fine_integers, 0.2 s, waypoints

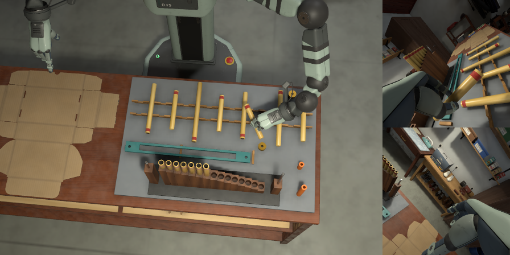R 488 -277 534, 0 0 -100, 100 0 0, 60, tips 13 -11 103, 13 88 104, 5 37 63, -9 34 56. L 491 301 110, 0 -39 -92, -53 78 -33, 6, tips 12 -25 105, 13 -51 106, 5 -37 54, -8 -34 49. Base. Camera 1064 211 1664, -33 -8 -94, -10 99 -5
48838,-27667,53449,-22206,-22200,30,6026,1268,-1059,10321,1280,8757,10433,511,3695,6252,-860,3356,5594,49107,30073,11017,8166,-28629,5780,583,1228,-2523,10456,1334,-5062,10568,524,-3670,5423,-820,-3377,4881,0,0,0

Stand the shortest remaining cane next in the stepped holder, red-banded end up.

48863,-27687,53437,-22209,-22201,10,6088,1251,-1032,10330,1267,8902,10419,514,3694,6241,-862,3355,5584,55579,25185,16318,13695,-22000,11342,0,1427,-3424,10157,1413,-4108,10315,524,-3770,5323,-820,-3477,4782,-11,23,1
